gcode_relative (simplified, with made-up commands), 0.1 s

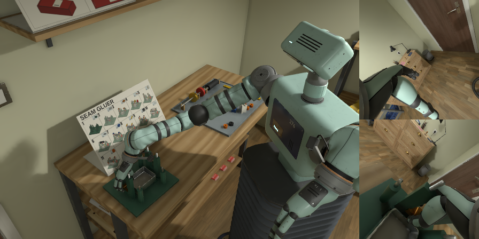R 644 -134 67, -6 -3 -100, 81 58 -7, 36, tips 12 15 104, 17 63 105, 3 64 105. L 318 392 475, 0 0 -100, -94 -34 0, 81, tips 13 10 103, 18 -89 104, 3 -90 105. Base. Camera 608 659 992, -18 -77 -61, -97 23 0

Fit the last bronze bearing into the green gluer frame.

T1 G91 G1 X0.1 Y0.1 Z3.6
